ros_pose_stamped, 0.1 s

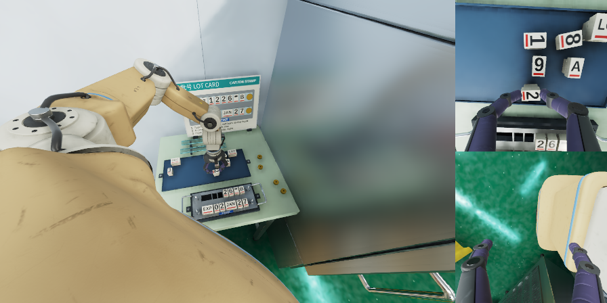R -3 -303 597, 0 0 -100, 0 100 0, 126, tips 0 -74 146, 0 74 147. L 322 369 891, 0 0 -100, 86 -51 0, 28, tips 0 22 146, 0 -22 146. Base. Head 43 50. Camera 70 53 1523, 46 44 -77, 68 -73 0
right_pose: {position: {x: -0.0030, y: -0.3034, z: 0.5965}, orientation: {x: 0.000, y: -1.000, z: 0.001, w: 0.001}}
right_gripper: {position: 0.1261}
right_thumb: {thumb_x: 0.0000, thumb_y: -0.0745, thumb_z: 0.1461}
right_index: {index_x: 0.0000, index_y: 0.0737, index_z: 0.1467}
left_pose: {position: {x: 0.3224, y: 0.3694, z: 0.8915}, orientation: {x: -0.870, y: -0.493, z: 0.001, w: 0.002}}
left_gripper: {position: 0.0276}
left_thumb: {thumb_x: 0.0000, thumb_y: 0.0217, thumb_z: 0.1458}
left_index: {index_x: 0.0000, index_y: -0.0224, index_z: 0.1465}
base: {forward: 0.0000, left: 0.0000, turn_left: 0.000}
head: {pan: 0.754, tilt: 0.880}

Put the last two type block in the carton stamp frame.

right_pose: {position: {x: -0.0030, y: -0.3033, z: 0.5966}, orientation: {x: 0.000, y: -1.000, z: 0.001, w: 0.001}}
right_thumb: {thumb_x: 0.0000, thumb_y: -0.0744, thumb_z: 0.1461}
right_index: {index_x: 0.0000, index_y: 0.0736, index_z: 0.1468}
left_pose: {position: {x: 0.3117, y: 0.3531, z: 0.9121}, orientation: {x: -0.802, y: -0.597, z: 0.002, w: 0.001}}
left_gripper: {position: 0.0118}
left_thumb: {thumb_x: 0.0000, thumb_y: 0.0103, thumb_z: 0.1423}
left_index: {index_x: 0.0000, index_y: -0.0065, index_z: 0.1410}
base: {forward: 0.0001, left: 0.0001, turn_left: 0.000}
